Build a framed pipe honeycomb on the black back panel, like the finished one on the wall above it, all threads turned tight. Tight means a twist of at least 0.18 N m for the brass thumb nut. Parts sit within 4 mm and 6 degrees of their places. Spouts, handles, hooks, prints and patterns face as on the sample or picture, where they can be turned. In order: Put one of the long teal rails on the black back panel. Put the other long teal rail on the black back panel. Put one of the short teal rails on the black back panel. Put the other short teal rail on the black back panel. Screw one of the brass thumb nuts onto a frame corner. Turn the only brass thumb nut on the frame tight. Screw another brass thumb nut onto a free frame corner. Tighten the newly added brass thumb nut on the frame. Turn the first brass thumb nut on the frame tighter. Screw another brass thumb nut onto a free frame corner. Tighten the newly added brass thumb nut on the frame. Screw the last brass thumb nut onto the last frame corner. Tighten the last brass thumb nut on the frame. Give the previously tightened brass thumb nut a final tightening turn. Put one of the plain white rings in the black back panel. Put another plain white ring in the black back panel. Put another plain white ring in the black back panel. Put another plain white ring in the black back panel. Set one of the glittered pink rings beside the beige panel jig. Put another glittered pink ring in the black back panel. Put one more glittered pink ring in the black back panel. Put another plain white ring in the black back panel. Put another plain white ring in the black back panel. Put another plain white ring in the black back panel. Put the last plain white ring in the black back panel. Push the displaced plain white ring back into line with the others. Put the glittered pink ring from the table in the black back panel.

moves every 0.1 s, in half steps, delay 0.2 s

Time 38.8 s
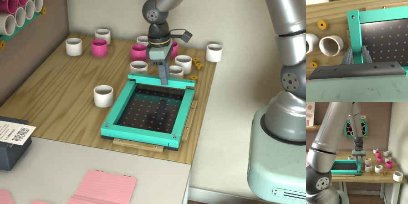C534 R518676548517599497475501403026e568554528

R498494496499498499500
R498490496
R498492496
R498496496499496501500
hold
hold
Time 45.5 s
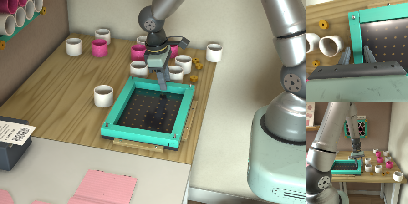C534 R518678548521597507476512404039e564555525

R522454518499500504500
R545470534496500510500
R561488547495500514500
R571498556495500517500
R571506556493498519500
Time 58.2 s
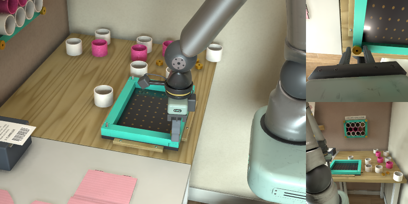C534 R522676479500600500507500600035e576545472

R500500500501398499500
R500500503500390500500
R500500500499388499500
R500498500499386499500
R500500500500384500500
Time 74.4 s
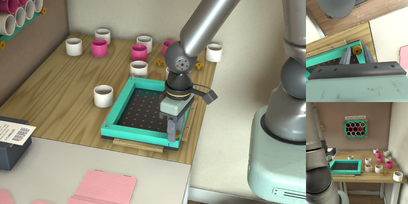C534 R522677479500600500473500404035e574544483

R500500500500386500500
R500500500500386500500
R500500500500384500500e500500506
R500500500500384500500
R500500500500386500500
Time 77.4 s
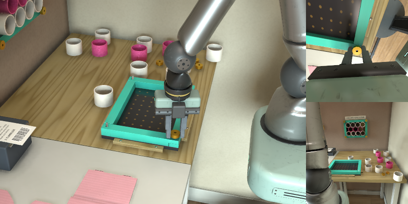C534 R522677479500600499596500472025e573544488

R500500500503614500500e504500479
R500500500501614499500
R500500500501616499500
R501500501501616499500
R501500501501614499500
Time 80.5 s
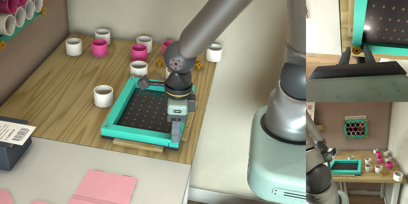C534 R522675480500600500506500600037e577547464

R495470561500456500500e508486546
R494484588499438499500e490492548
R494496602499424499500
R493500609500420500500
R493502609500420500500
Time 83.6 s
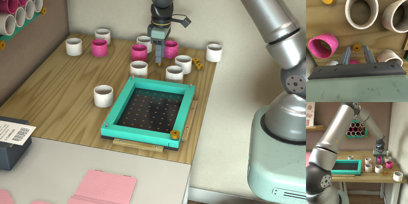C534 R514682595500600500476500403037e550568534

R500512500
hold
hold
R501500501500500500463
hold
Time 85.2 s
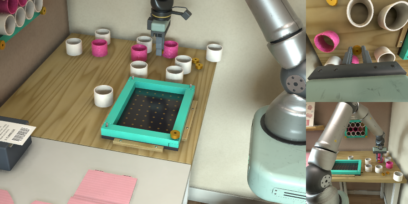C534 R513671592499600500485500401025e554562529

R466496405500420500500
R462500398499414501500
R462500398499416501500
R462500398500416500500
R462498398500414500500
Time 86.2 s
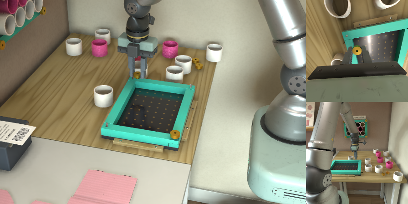C534 R492669536500600500600500491025e558553513

R463500399500416500500
R463500396499416501500e481506479
R463500399497416500500
R464500402500418500500
R465500406500422500500
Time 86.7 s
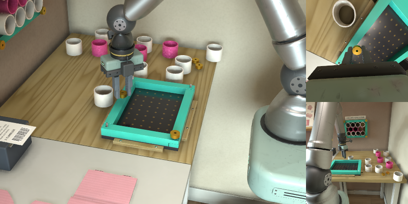C534 R482670508500600500575500566025e554555508

R472504419500434500500
R477510440499448501500
R486514462499468501500
R492514482500484500500
R498510493
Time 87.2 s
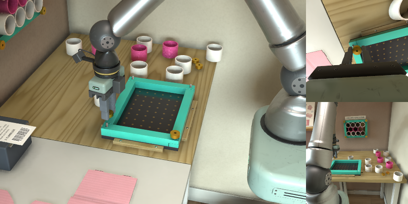C534 R476671491500600500537500593025e547558506

hold
R500500500
hold
hold
R500504500
R500506500
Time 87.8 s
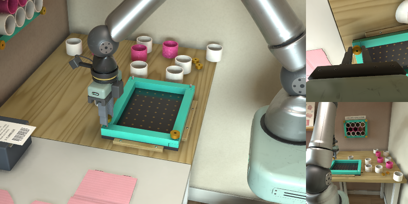C534 R476673490500600500534500594025e546559506

R500508500
R500508500
R500508500
R500508500
R500506500
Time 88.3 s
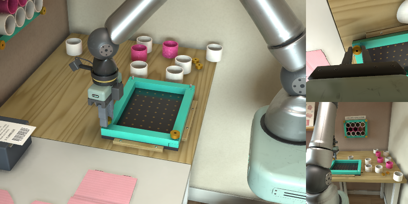C534 R476675490500600500534500594025e545560506

R500506500
hold
hold
R500500500
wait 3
R500500500500500500504
hold
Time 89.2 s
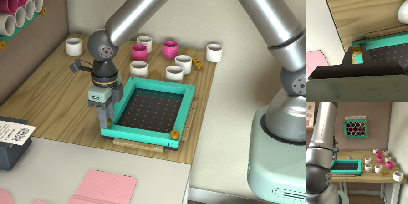C534 R476676490500600500534500594025e544560506

R500500500500518500500
R500502500500564500500
R500502500500602500500
R500504500500616500500
R500504500500618500500
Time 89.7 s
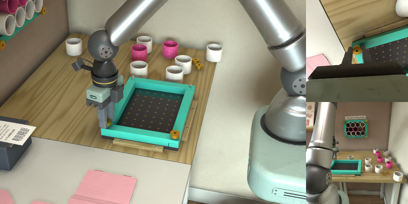C534 R476676490500600500562500578025e545560503

R500504500500618500500
R500504500500618500500
R500504500500618500500
R500504500501618499500
R500504500501618499500
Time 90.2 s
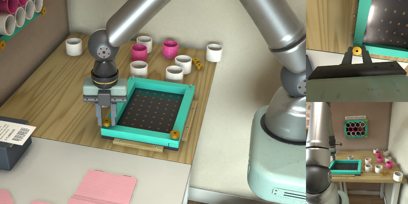C534 R476676490500600500598500479025e545559493

R500504500500618500500e499502458
R500504500500618500500
R500504500501618499500
R500504500501618499500
R500504500501618499500
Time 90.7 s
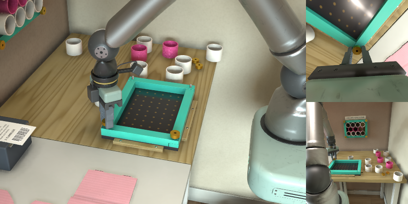C534 R476676490500600500524500403025e545559483

R500504500500618500500
R500504500500618500500
R500504500501618499500
R500504500501618499500
R500504500500618500500
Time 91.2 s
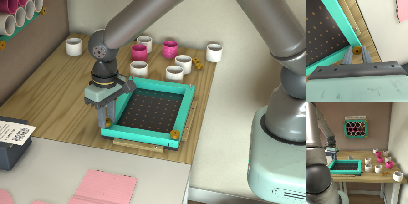C534 R476676490500600500423500436025e544561474

R500504500500618500500e495516453
R500504500501618499500
R500504500500618500500
R500504500500618500500
R500504500500618500500
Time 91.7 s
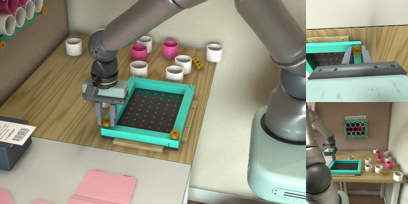C534 R476676490500600500414500550025e544564462

R500504500500618500500
R500504500500600500500
R500504500500554500500
hold
hold
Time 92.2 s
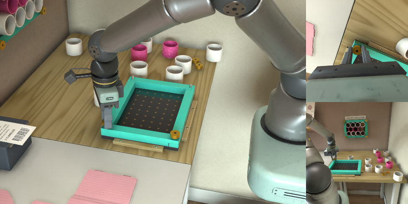C534 R476676490500600500484500599025e543569453

R500500500500500500500
hold
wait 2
R500500500500500500510
hold
hold
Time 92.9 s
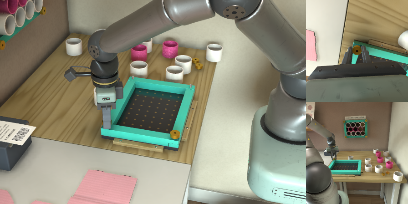C534 R476676490500600500488500599035e543569453

R500502500500468500500
R500504500500420500500
R500502500500390500500
R500500500499382499500
R500500500499382499500
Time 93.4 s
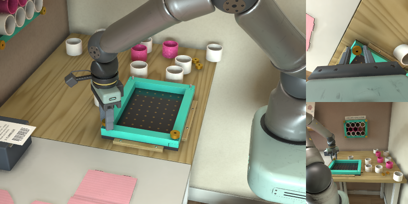C534 R476676490500600500432500573035e543566459

R500500500500384500500
R500500500500384500500
R500500500500382500500
R499500501500382500500
R500500500499382499500
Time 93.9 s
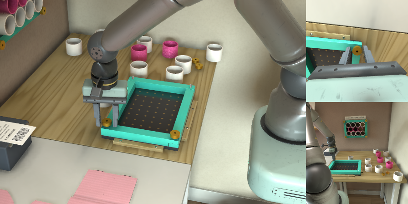C534 R476676490500600500404500471035e544562470

R500500500499384499500e499492533
R500500500500384500500
R501500499500382500500
R500500500499382499500
R500500500499382499500
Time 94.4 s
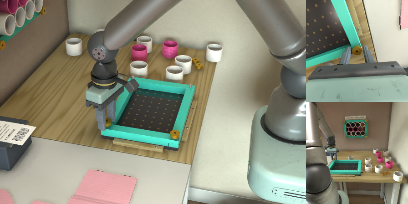C534 R476676490500600500484500401035e544559480

R500500500500384500500
R500500500499384501500
R500500500500382500500
R501500501500382500500
R500500500500382500500e499502530
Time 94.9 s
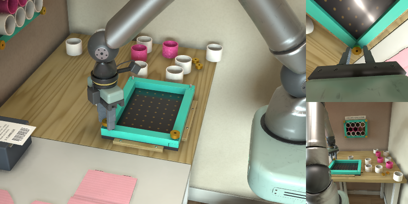C534 R476676490500600500574500433035e544559490

R499500501500384500500
R500500500499384499500
R500500500499382499500
R500500500500382500500
R500500500500384500500
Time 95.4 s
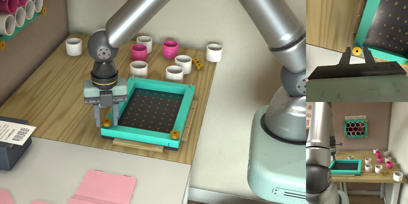C534 R476676490500600500588500548035e544559500

R500500500500384500500
R500502500499414501500
R500500500499460501500
hold
hold
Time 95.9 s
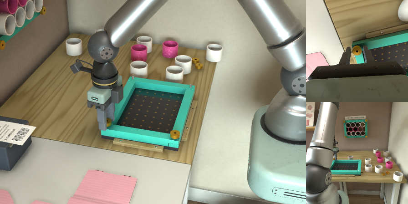C534 R476676490500600500534500594035e544561508

R500500500500502500484
hold
hold
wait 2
R501500499500532500500
R501500499500580500500
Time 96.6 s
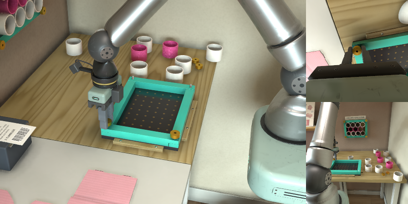C534 R476676490500600500534500594025e544561508

R501500499500608500500e500492459
R500500500500616500500
R500502500500616500500
R500502500500618500500
R499502499500618500500
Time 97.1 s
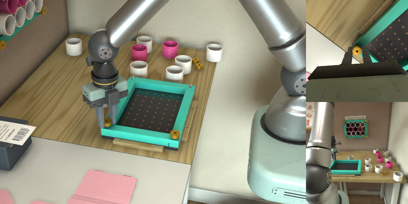C534 R476676490500600500593500538025e544559499

R499502499500618500500
R499502499500618500500
R499502499500616500500
R499502499500616500500
R499502499500618500500e499504458
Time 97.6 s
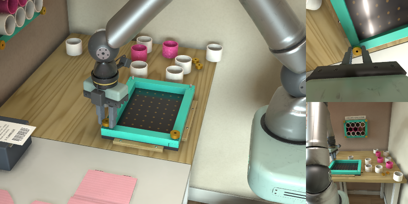C534 R476676490500600500567500426025e544559490

R499502499500618500500
R497502500500618500500
R497502500500618500500
R497502500500616500500
R500502500500616500500
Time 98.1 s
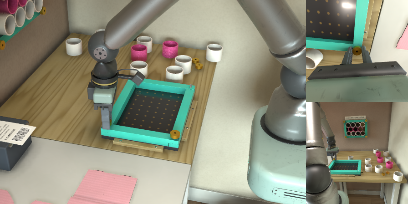C534 R476676490500600500473500404025e544560479

R500502500500618500500
R500502500500618500500
R500502500501618499500
R500502500501618499500
R501502501500618500500e497518453
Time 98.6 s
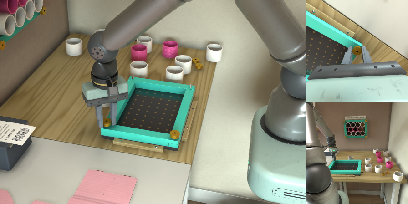C534 R476676490500600500402500482025e544562469

R501502501500618500500
R501502501501616499500
R501502501501618499500
R501502501500618500500
R500502500500586500500
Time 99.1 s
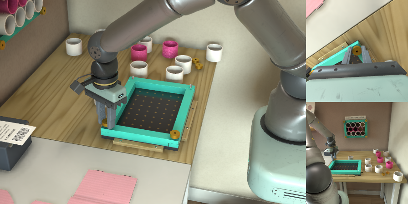C534 R476677490500600500440500580025e543567457

R500502500501538499500
hold
hold
R500500500500498500510
hold
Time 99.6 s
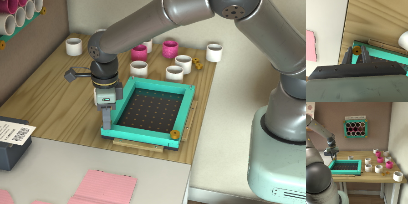C534 R476677490499600500487500599025e543569453

hold
hold
hold
R500502500500470500500
R500502500500422500500
R501500501500392500500
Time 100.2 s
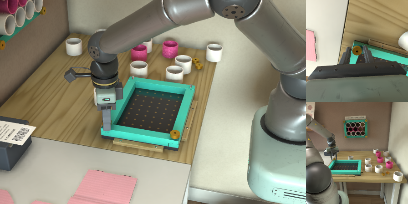C534 R476677490500600500470500595035e543569454

R500498500500384500500
R500500500500382500500
R500500500500382500500e501486537
R500500500499382499500
R500500500500382500500
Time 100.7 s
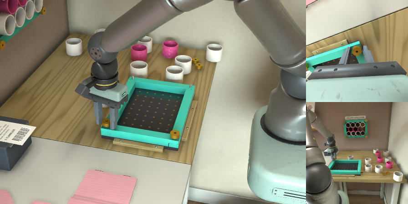C534 R476677490500600500401500515035e544563466

R501498501500384500500
R501498499500384500500
R497500500500382500500
R500500500500382500500
R501500501499382499500
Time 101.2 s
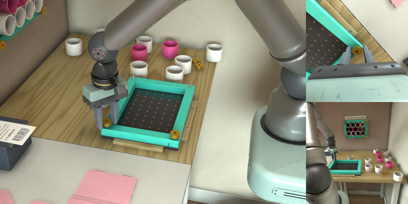C534 R476677490500600500443500418035e544560476

R500500500499384499500
R500500500500384500500
R500500500500384500500e499496527
R500500500500382500500
R500502500500382500500
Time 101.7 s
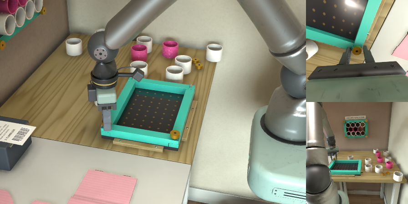C534 R476677490500600500538500407035e544559486

R501502501500382500500
R500500500500384500500
R500500500500384500500
R500500500500382500500
R500500500499382499500
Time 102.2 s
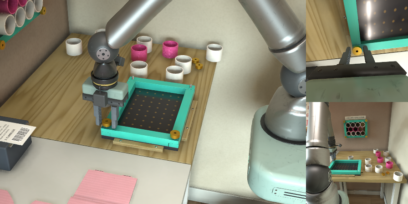C534 R476677490500600500600500494035e544559496

R500500500499384499500
R500500500500384500500
R500500500500382500500e501506531
R500500500500414500500
R500500500499462501500
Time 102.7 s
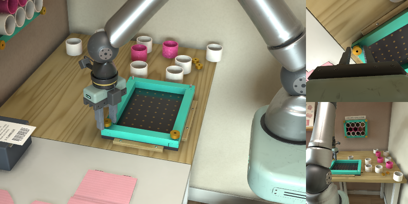C534 R476677490500600500542500591035e544561506

hold
R500500500500500500500
R500500500500500500484
hold
hold
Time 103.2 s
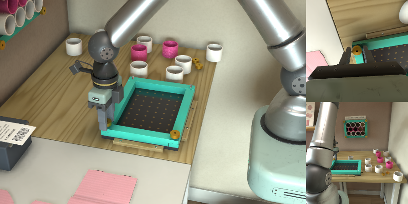C534 R476677490500600500534500594025e544561507

hold
R500500500500502500500
R500500500500532500500
R500500500500580500500
R500500500500608500500
R500500500500616500500
R500500500500618500500
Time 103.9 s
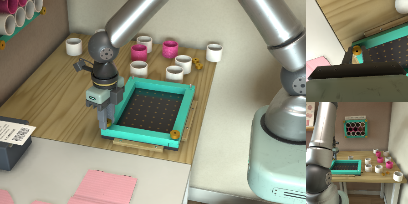C534 R476677490500600500567500574025e544560503

R500500500500618500500
R500500500500618500500
R500500500500618500500
R500500500500618500500
R500500500500616500500
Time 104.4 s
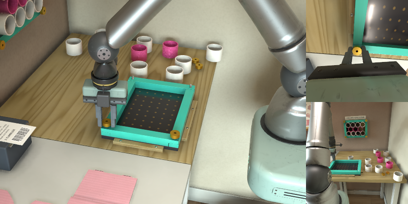C534 R476677490500600500592500461025e544559493

R500500500500616500500e499502458
R500500500500618500500
R500500500500618500500
R500500500500618500500
R500500500500616500500
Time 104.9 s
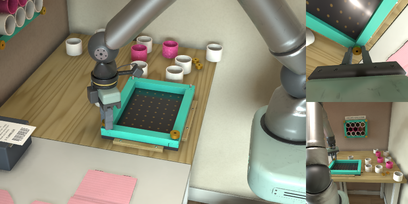C534 R476677490500600500517500401025e544559483

R500500500500618500500
R500500500500618500500
R500500500500618500500
R500500500500616500500
R500500500500616500500
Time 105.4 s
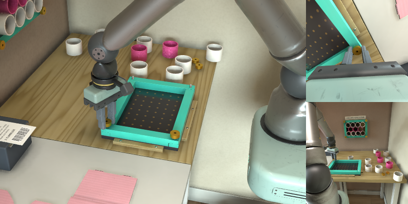C534 R476677490500600500413500451025e544561473

R500500500500618500500e497516453
R500500500500618500500
R500500500500618500500
R500500500500616500500
R500500500500618500500
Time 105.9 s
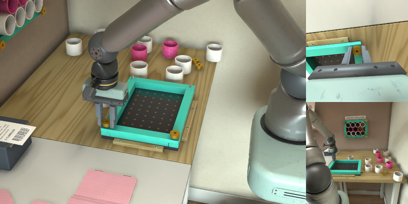C534 R476677490500600500412500547025e543565462

R500500500500616500500
R500500500500586500500
R500500500500540500500
hold
hold
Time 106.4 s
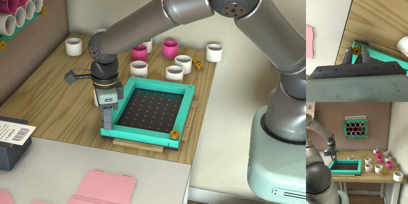C534 R476677490500600500487500599025e543570453

R500500500500498500510
hold
hold
hold
R500500500500488500500
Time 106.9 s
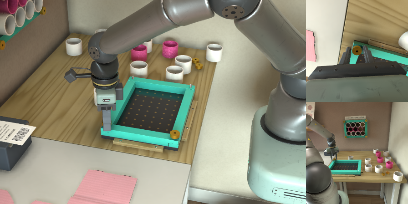C534 R476677490500600500487500599035e543569453

R500500500500446500500
R500500500500404500500
R500500500500386500500
R500500500500382500500e501482537
R500500500499382499500
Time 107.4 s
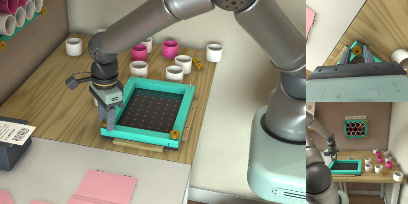C534 R476677490500600500425500566035e543566460

R500500500499382499500
R500500500500384500500
R500500500500384500500
R500500500500382500500
R500500500500382500500
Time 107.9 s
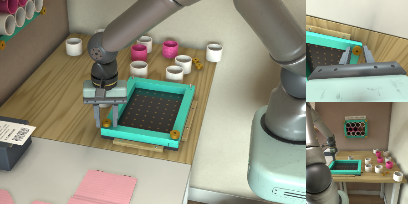C534 R476677490500600500404500471035e543562471

R501500499500382500500
R500500500499384499500
R500500503499384499500
R500500500500382500500
R500500500500382500500e502496530
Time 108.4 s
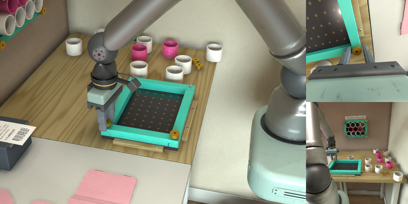C534 R476677490500600500483500401035e543560482

R500500500500384500500
R500500500500384500500
R500500500499382499500
R500500500499382499500
R500500500500384500500
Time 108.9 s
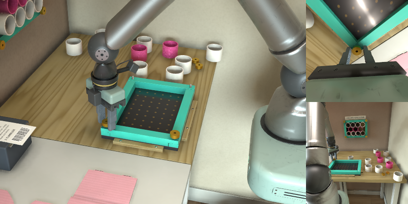C534 R476677490500600500581500442035e544559491

R501500499500382500500
R500500500500382500500
R499500501497384500500e501504531
R500500500499384499500
R500500500500382500500
